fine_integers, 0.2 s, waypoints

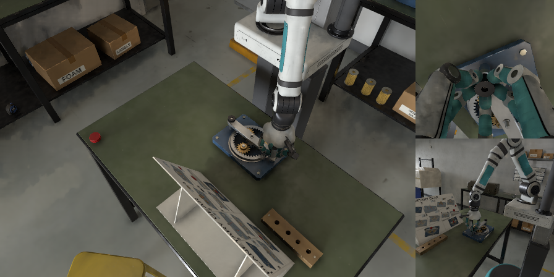R 354 287 940, 0 0 -100, 21 -98 0, 20, tips 0 -18 145, 17 -5 145, 11 14 145, -10 15 146, -17 -6 145. Base. Camera 901 598 1839, -38 -45 -81, -74 67 -3
35414,28690,93960,31240,3246,-14,2020,0,-1822,14522,1748,-496,14530,1051,1447,14550,-987,1529,14578,-1729,-566,14540,0,0,0

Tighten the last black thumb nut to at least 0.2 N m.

35447,28657,94090,31143,-4000,-26,1935,0,952,12459,-2024,516,11346,-1257,-1717,11274,1139,-1859,11277,1902,817,11332,-3,-4,-1
